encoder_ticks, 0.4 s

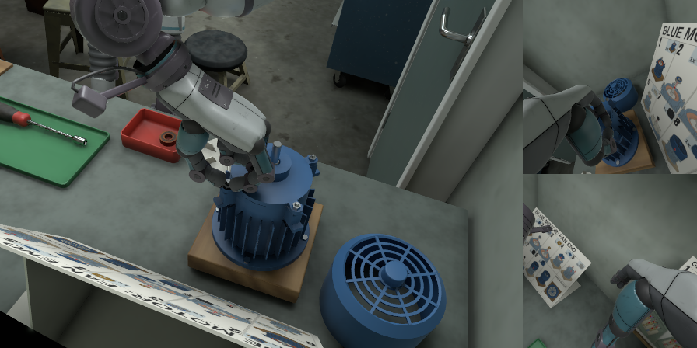R joints 84 37 -62 116 47 -97 64, 683 -70 364, 0 0 -100, 100 0 0, 119, tips 21 -14 152, 30 130 154, 6 130 155. L joints 105 41 -111 94 63 -102 141, 721 322 178, 0 8 -100, -7 -99 -8, 0, tips 24 -47 133, 27 -71 136, 9 -54 84. Torso joints 539. Base. Camera 1102 328 621, -68 6 -73, -4 99 12
3001,2472,1348,3362,2580,945,2776,119,21,-14,152,30,130,154,6,130,155,3238,2513,784,3115,2767,889,3648,0,24,-47,133,27,-71,136,9,-54,84,539,0,0,2048

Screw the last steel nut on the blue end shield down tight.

2999,2472,1347,3361,2580,947,2775,119,21,-14,152,30,130,154,6,130,155,3290,2649,721,3256,2591,1213,3237,0,25,-54,130,29,-62,131,9,-55,79,540,0,0,2048
